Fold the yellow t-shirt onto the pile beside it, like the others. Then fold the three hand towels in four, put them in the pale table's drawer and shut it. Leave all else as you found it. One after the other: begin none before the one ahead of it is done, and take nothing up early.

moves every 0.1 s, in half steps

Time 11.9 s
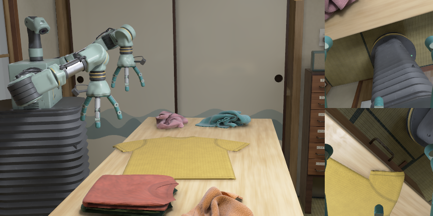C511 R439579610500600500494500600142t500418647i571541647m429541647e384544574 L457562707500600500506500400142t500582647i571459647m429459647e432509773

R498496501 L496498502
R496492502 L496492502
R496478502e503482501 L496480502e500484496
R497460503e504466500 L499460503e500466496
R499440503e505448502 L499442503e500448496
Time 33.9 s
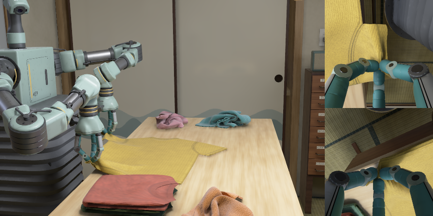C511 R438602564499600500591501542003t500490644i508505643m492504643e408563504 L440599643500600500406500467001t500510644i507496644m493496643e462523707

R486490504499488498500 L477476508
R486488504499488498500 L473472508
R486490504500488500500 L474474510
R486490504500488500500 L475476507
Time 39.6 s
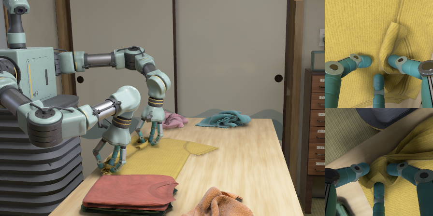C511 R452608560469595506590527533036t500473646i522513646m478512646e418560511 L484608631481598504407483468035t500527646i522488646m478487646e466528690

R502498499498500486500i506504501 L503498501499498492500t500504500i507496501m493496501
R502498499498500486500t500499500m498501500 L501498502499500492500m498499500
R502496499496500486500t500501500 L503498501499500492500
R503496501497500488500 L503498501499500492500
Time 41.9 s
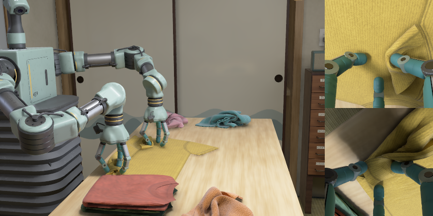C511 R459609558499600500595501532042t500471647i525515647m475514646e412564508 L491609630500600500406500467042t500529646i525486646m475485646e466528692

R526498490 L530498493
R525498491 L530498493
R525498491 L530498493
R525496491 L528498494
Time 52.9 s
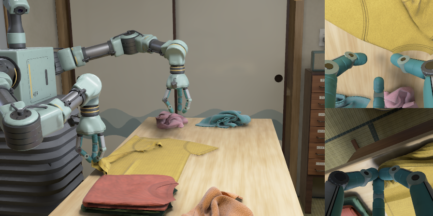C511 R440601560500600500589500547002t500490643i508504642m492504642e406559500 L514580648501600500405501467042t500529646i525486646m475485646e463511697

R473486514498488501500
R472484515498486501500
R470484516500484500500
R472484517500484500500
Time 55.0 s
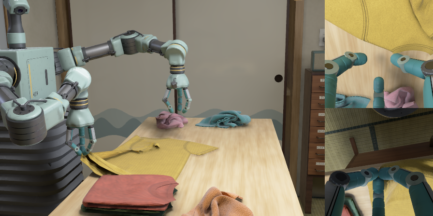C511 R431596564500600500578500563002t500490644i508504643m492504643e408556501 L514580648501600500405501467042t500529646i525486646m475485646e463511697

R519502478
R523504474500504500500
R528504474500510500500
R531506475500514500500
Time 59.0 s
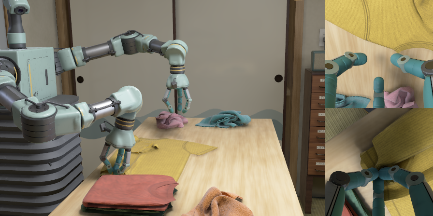C511 R458608550475597504591522534002t500491644i507504643m492504643e415557506 L514580648501600500405501467042t500529646i525486646m475485646e463511698

R490504502495496465500
R492504501494498468500
R492502501497498473500
hold
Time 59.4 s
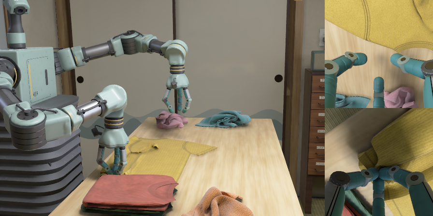C511 R458609550496600500593504536002t500491644i508504643m492504643e409560503 L514579648501600500405501467042t500529646i525486646m475485646e463511698

R496498502499500492500
hold
hold
hold
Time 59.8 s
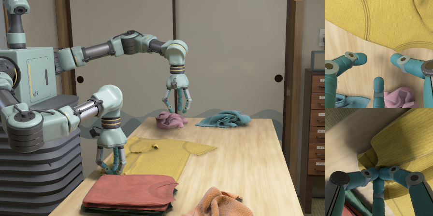C511 R458609550499600500593501536002t500491644i508504643m492504643e407560502 L514580648501600500405501467042t500529646i525486646m475485646e463511697

hold
hold
hold
R498498501
R498500501
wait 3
R495498502
R490498502
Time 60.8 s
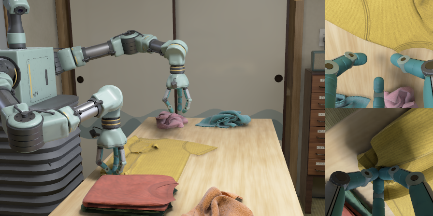C511 R458609550499600500593501536002t500491644i508504643m492504644e407561502 L514580648501600500405501467042t500529646i525486646m475485646e463511697

R485498505
R482498504
R482500504
R482500504
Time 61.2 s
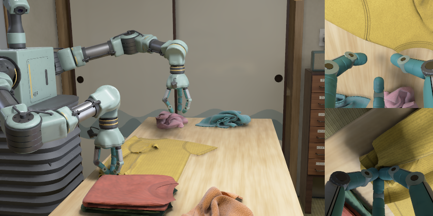C511 R455610550500600500593501535002t500491644i508504643m492504644e406561501 L514580648501600500405501467042t500529646i525486646m475485646e463511698

R482498504
R483498506
R482498504
R482500504
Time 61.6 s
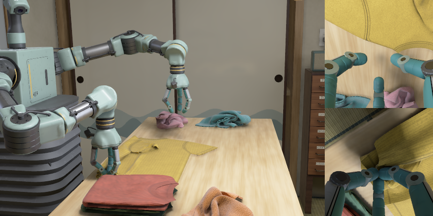C511 R453610551500600500594501535002t500491644i508504643m492504644e405562501 L514580648501600500405501467042t500529646i525486646m475485646e463511698

R484498503
hold
R495498502
hold
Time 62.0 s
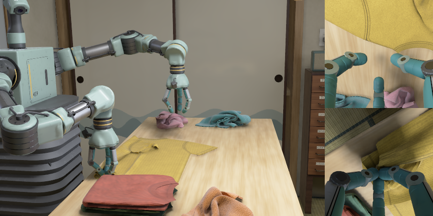C511 R451610551500600500593501535002t500491644i508504643m492504644e404562500 L514580648501600500405501467042t500529646i525486646m475485646e463511697

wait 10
Rt500515491i480489485m521488485
Rt500505496i490495493m510495493
Rt500491501i506504501m494504501
Rt500484503i514509503m486509503
Rt500483504i516510504m484510504
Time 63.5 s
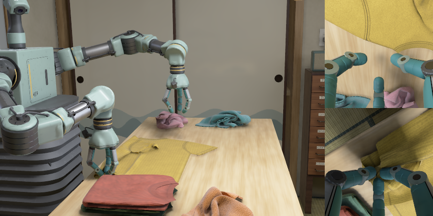C511 R451610551499600500593501536014t500483645i512507644m487507644e404562500 L514580648501600500405501467042t500529646i525486646m475485646e463511697

Rt500490502i511507503m489507503
Rt500497500i506503501m494504501
Rm497502501
hold
R498496501m498501500
Ri502501501
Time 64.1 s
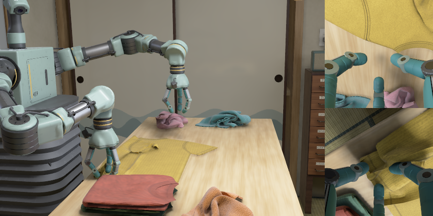C511 R451610551499600500593501536037t500474646i523513646m476514647e404562500 L514580648501600500405501467042t500529646i525486646m475485646e463511697

Rm499501500
R498496501
Ri501500500m501499500
R501494502m502499500
R501494502i499500500
R501486502i499500500
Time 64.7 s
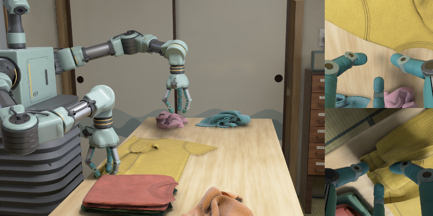C511 R451609551499600500593501536037t500474646i524513647m477513647e405561500 L514580648501600500405501467042t500529646i525486646m475485646e463511697

R498470501
R500452500500496500500t500496500i503502500m497502500
R503434497500492500500
R506428495500482500500
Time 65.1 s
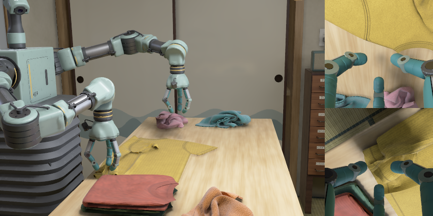C511 R452602551499600500593501538043t500470646i526515647m475515647e406558500 L514580648501600500405501467042t500529646i525486646m475485646e463511697

R509432491500472500500
R514442487502464499500m499500500
R517450484502458499500
R521456479500456500500
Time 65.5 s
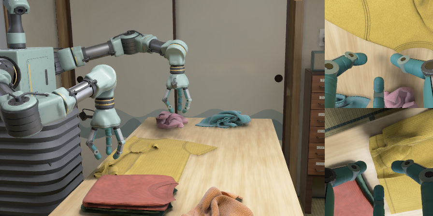C511 R454592549500600500583500556044t500470646i526515647m474515647e407550499 L514580648501600500405501467042t500529646i525486646m475485646e463511697

R525458478499456498500
R528462474499456498500
R528462474500458500500
R526466475500460500500
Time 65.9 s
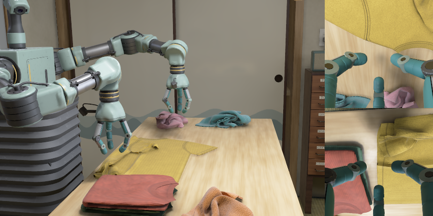C511 R458587545500600500569500573044t500470646i526515647m474515647e408543498 L514580648501600500405501467042t500529646i525486646m475485646e463511697

R522470481500466500500
R518474485500472500500
R513478490499478498500
R507484492499484498500
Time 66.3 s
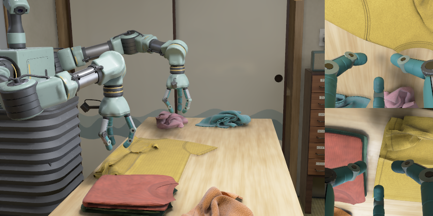C511 R462583542500600500553500585044t500470646i526515647m474515647e409538498 L514580648501600500405501467042t500529646i525486646m475485646e463511698

hold
R500494500500496500500
R498496501
hold
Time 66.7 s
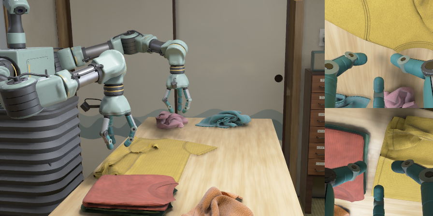C511 R463582541500600500551500586044t500470646i526515647m474515647e409537498 L514580648501600500405501467042t500529646i525486646m475485646e463511698

hold
B502498500
B509490499
R498498501 B520478499
B531467498
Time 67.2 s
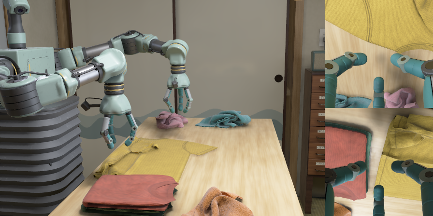C511 R464581539501600499551500586044t500470646i526515647m474515647e411537493 L516579646501600499405501468042t500529646i525486646m475485646e466512693

B537461498
B536461498
B530467499
B519479499
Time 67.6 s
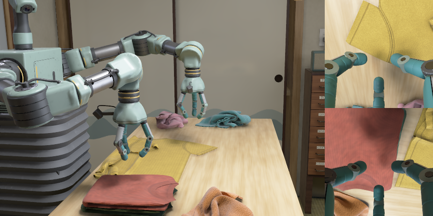C511 R477583517499600501552499586044t500470646i526515647m474515647e421537476 L529580624500600501405500468042t500529646i525486646m475485646e477512675

hold
hold
L492496512
hold
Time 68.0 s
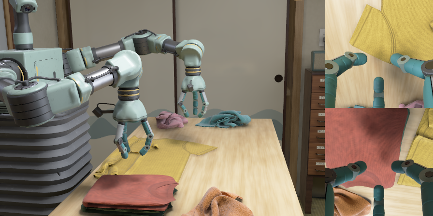C511 R476581517500600500552500586044t500470646i526515647m474515647e423537474 L528579624501600500405501468042t500529646i525486646m475485646e478511674

hold
hold
hold
hold
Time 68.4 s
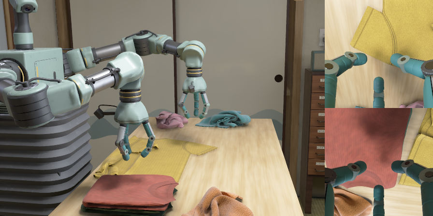C511 R477582516500600500552500586044t500470646i526515647m474515647e423537474 L529580623500600500405501468042t500529646i525486646m475485646e478511673

hold
hold
hold
hold
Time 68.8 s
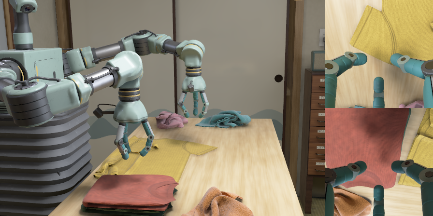C511 R476582517500600500552500586044t500470646i526515647m474515647e422537473 L529579624501600500405501468042t500529646i525486646m475485646e478511673

R503500503500496500500t500502500i497498500m502499500 L499500498500496500500t500499500i498501500m502501500
R509502509500492500500t500505500i495497500m505497500 L501502497500490500500t500496500i496502500m504502500
R516504517500486500500 L505508496500482500500
R526508523500480500500t500501500i498499499m501499499 L510512493500474500500t500497500i497502500m503502500
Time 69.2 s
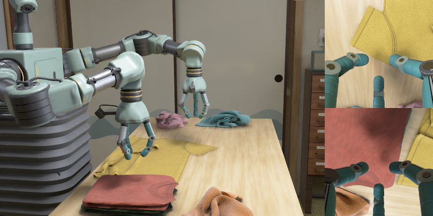C511 R478583518500600500549500587036t500474646i522513647m478513647e424537474 L529580623501600500407501464036t500526646i523487646m477487646e478512672

R538512531500474500500t500505498i493496497m506496497 L515516489500468500500t500496499i494503498m506504498
R548514538500468500500t500502500i499499500m501500500 L519518485500460500500t500499500i499500500m501501500
R557514543499464498500t500503499i496498499m504498499 L520520482500458500500t500497499i495503498m505503498
R558512546499462498500t500506498i492495497m508496497 L522520481499454498500t500501501i502499501m498499501
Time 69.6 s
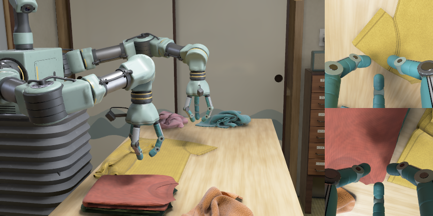C511 R485585523500600500533500594029t500477646i519511646m481511646e431537480 L533583621500600501416500446028t500523646i519489645m481489645e480515668

R559512548499462498500t500499501i502501501m499501501 L521520479499454498500t500498500i497502499m503502499
R558512546500464500500 L521520479499454498500t500501501i503498501m497498501
R557514544500464500500 L521520479500456500500i502499501
R555516543500464500500 L520522482498456501500
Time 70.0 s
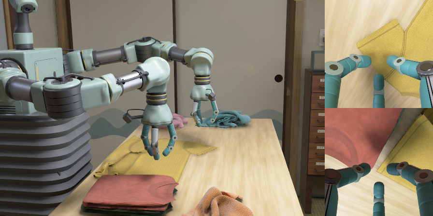C511 R494587530500600500515500599029t500477646i519511646m481511646e439537489 L536587617500600500431501428028t500523646i519489646m481489646e481519661

R551518541499462498500 L519522483498454501500
R548518538499462498500 L516524486499454498500
R541520532499462498500 L514526487499454498500
R535522528499464498500 L510528489499456498500
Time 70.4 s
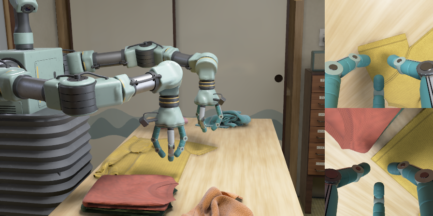C511 R504591537500600500491500600032t500476647i521512647m480512646e446537497 L540591614500600500455500411031t500523646i520488646m479488646e482523655

R525526522500464500500 L507532490500454500500
R518532516500464500500 L504536494500456500500
R509540509500472500500 L501544497500466500500
R502550505501482497500 L500550500500478500500
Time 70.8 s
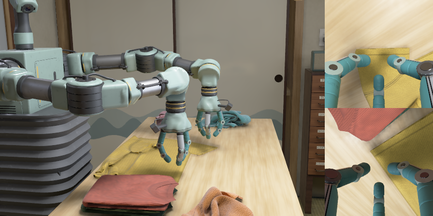C511 R508597540499600500471500596032t500476647i521512647m480512646e449539502 L542598613500600500478500402031t500523646i520488646m479488646e482528651

R499558503 L496554500
R498560501 L496552500
R497548499 L494544501
R496536502500500500500 L496532502
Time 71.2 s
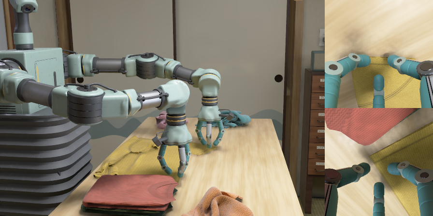C511 R509605540500600500468500595032t500476647i521512647m480512646e448545502 L542606612500600500483500402031t500523646i520488646m479488646e482534649

R496520502 L495518502
hold
hold
hold
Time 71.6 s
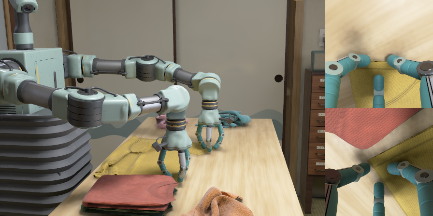C511 R508609540500600500468500595032t500476647i521512647m480512646e448546503 L542609613500600500482500402031t500523646i520488646m479488646e482536648

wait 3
L492496501
hold
hold
L495496502
hold
hold
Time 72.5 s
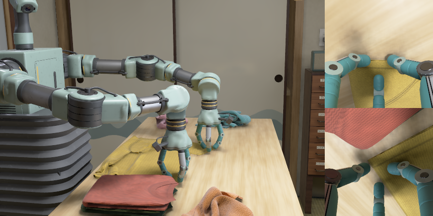C511 R508609540500600500468500595032t500476647i521512647m480512646e448547503 L542609613500600500482500402031t500523646i520488646m479488646e482535649

R498498501
R498500501 L495500502
R498502501 L495502502
R498504501 L494504501
L494504501
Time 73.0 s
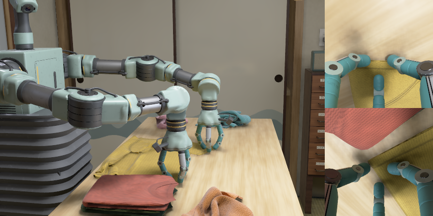C511 R509610540500600500468500595032t500476647i521512647m480512646e448547503 L542610613500600500482500402031t500523646i520488646m479488646e482536649

R496502502 L496504500
L496504502
R496500502 L496506502
R497500499 Lm500500501
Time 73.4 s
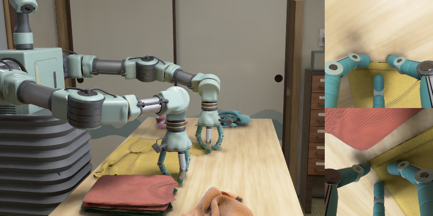C511 R508610540500600500468500595031t500476647i521512646m480512646e448547503 L542611613500600500482500402031t500523646i520488646m479488646e482536649

R498502501
hold
R498502501 Lm500500501
Rt500502499i498499499m502499499 Lt500499500i499500500
Rt500507497i491495496m509495496 Lt500492497i490506496m509505496
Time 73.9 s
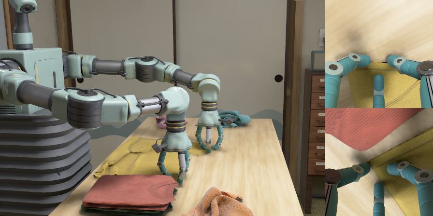C511 R508611540500600500468500595031t500476646i520511646m480512646e448547503 L542611613500600500482500402031t500523646i520488646m479488646e482537648

Rt500502499i498499499m503498499 Lt500485493i481511490m518510491
R500500500t500507498i492495497m509495497 Lt500482492i478513487m522513488
Rt500512495i486492493m514492492 L494498501t500489495i486508492m514508492
R498500501t500513494i485491492m515491491 L494496501t500496499i494503498m506503498
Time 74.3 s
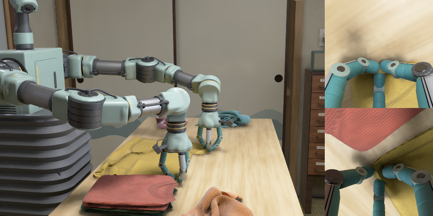C511 R509611540500600500468500595009t500486643i510506642m490506642e448548503 L542612613499600500482500402003t500511642i507497640m491496641e482537648

Rt500507497i491495496m508495496 L495498502t500499501i498500500m503501500
R496500502t500501501i498500500m503499500 L495502502t500501502i500499502m500499502
Rt500498502i501502502m500501502 L495504502t500502502i502498502m499498502
Rt500497502i502503502m498502502 Li503498502m498498502
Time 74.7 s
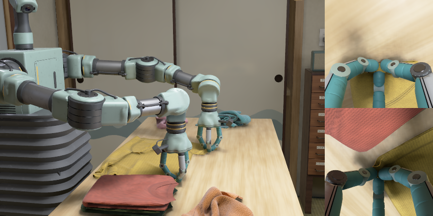C511 R508611540500600500468500595006t500487644i509504642m491505643e448548503 L542612613500600500482500402006t500512643i509495643m491495642e482537649

R498500501t500497502i503503503m498502502 Lt500503502i503498502m497498502
R498502501i504503503m497502502 Lt500504502i503498502m496497503
Rt500497502m497502502 Lm495497503
Ri504502503m497502502 Lt500504502i503498502
Rt500499501i503502502m499501501 Lt500502502i501499501m497498502
Li500499501m498499502
Rt500503499i497498499m505498498 Lt500497499i494503497m504502499
R498502501t500509496i489494494m512493493 L495504502t500490495i486508491m512507493
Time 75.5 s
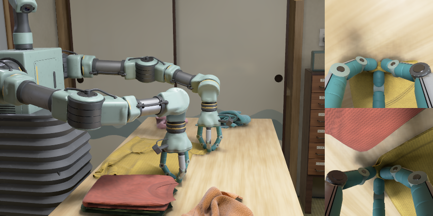C511 R509611540500600500468500595008t500487645i509505643m490506644e448548503 L542611613500600500482500402007t500512644i510494644m491494643e482537648

Rt500514493i484491490m517490489 Lt500487493i483510489m515509490
Lt500490495i486508491m513507492
R498502501t500515492i481490487m520489486 Lt500485492i480511486m519510487
Rt500516491i480489486m521489485 Lt500484491i479512485m520511486
Ri480489485m521489484 Li479512484
